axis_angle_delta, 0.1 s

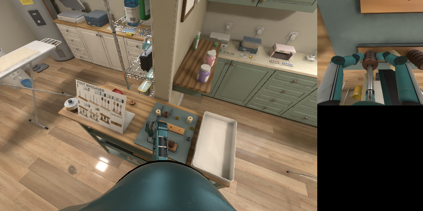R 463 86 66, 0 0 -100, -73 -69 0, 36, tips 0 -26 152, 22 13 152, -23 13 152. Base. Camera 104 9 886, 60 7 -79, 12 -99 0

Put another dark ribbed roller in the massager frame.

position: 0.0 0.0 2.1; rotation: 0.00 -0.04 -1.00 0.7; gripper: 4.6; thumb: 0.0 -0.7 0.0; index: 0.6 0.3 0.0; middle: -0.6 0.3 0.0
